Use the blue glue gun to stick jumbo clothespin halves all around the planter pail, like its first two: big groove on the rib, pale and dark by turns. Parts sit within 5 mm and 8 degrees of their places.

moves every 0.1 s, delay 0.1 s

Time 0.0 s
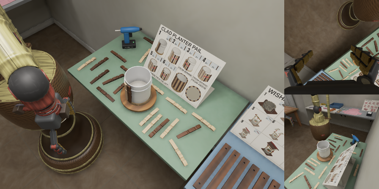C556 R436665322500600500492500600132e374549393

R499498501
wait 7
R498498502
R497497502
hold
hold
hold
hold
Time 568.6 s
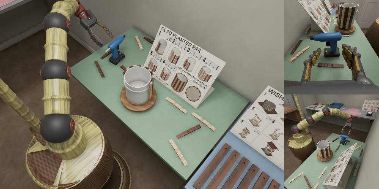C556 R443719501568550446438500422080e406646440

R500499498
hold
hold
R501499498
R505502494500499500500
R511506490500498500500
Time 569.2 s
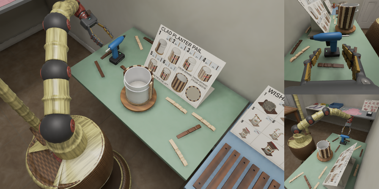C556 R443719501568550446438500422080e406646440

R520512483500497500500
R527517478
R529519476500498500500
R526517479
R518511485
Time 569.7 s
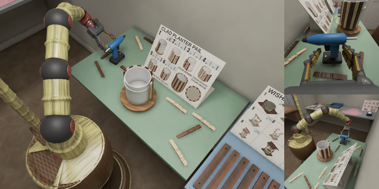C556 R456728492570549449441500419080e411639437

R510506491
hold
hold
R500498498
R500498498500500501482
hold
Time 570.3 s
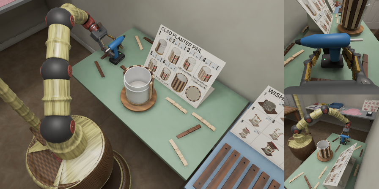C556 R459731489570550449441500419080e413638436

hold
hold
hold
hold
hold
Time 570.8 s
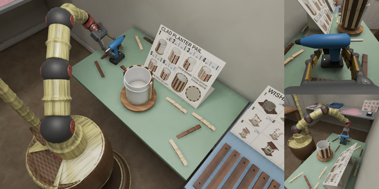C556 R459731489570550449441500419071e414637436

hold
R500498498500500500491
hold
hold
R501498499500500500497
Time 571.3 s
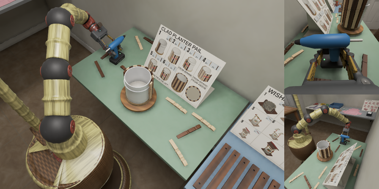C556 R459731489570550449441500419056e414637436

hold
hold
hold
hold
R500494498
R499489497
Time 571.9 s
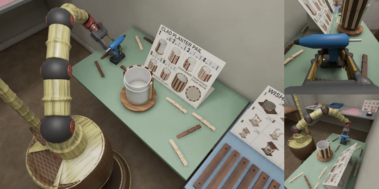C556 R459731489570550449441499419052e414638436

R498483490500502500500
R496480481500505500500
R495483476500506500500
R496491484
hold
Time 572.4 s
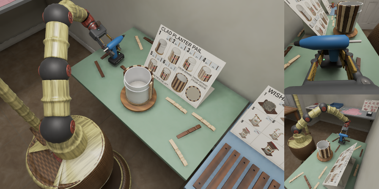C556 R458724481567550445437499423052e414631432

hold
hold
hold
R500498498
hold
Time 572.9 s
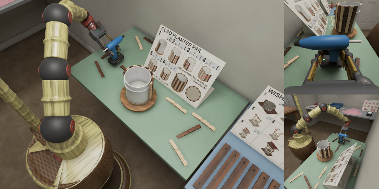C556 R458724481567550444436499423052e414631432

hold
hold
hold
R497493484500504501500
R493489468499508502500
R490487455498511502500
